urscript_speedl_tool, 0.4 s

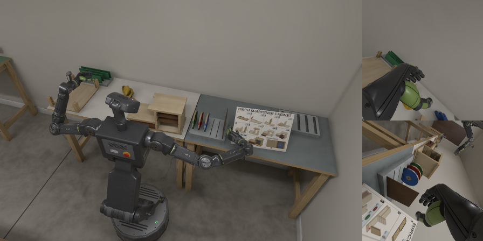R 394 1322 1190, 27 20 94, -96 3 26, 24, tips 15 27 124, 21 66 125, 4 66 126, -12 67 121, -28 69 109. L -634 1068 1485, 84 26 47, 48 2 -88, 60, tips 15 -10 124, 21 -85 126, 4 -84 126, -13 -85 122, -28 -87 109. Base. Camera 1528, 1 71 70, 100 -1 0

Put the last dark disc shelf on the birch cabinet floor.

speedl(in_tool([0.116, 0.129, 0.047, -0.08, 0.47, 0.09]), a=5) # right
rq_move(190) # right
set_thumb([0.000, 0.000, 0.000]) # right
set_index([0.000, 0.000, 0.000]) # right
set_middle([0.000, 0.000, 0.000]) # right
set_ring([0.000, 0.000, 0.000]) # right
set_little([0.000, 0.000, 0.000]) # right
speedl(in_tool([0.000, 0.000, 0.000, 0.00, 0.00, 0.00]), a=5) # left
rq_move(96) # left
set_thumb([0.000, 0.000, 0.000]) # left
set_index([0.000, 0.000, 0.000]) # left
set_middle([0.000, 0.000, 0.000]) # left
set_ring([0.000, 0.000, 0.000]) # left
set_little([0.000, 0.000, 0.000]) # left
set_base([0.000, -0.001, 0.000])
